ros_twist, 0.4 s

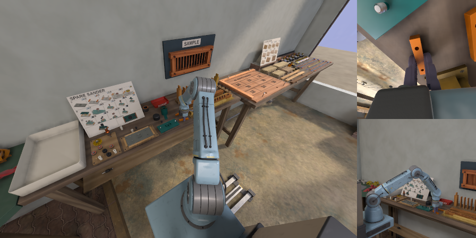R 581 -271 2, 1 0 -100, 96 -30 1, 13. Base. Camera 9 141 688, 61 -38 -70, -53 -85 0

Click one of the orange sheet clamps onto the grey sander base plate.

twist: {linear: {x: 0.005, y: 0.055, z: 0.096}, angular: {x: 0.01, y: 0.01, z: -0.23}}
gripper: {position: 0.000}
cmd_vel: {linear: {x: 0.000, y: 0.000}, angular: {z: 0.000}}
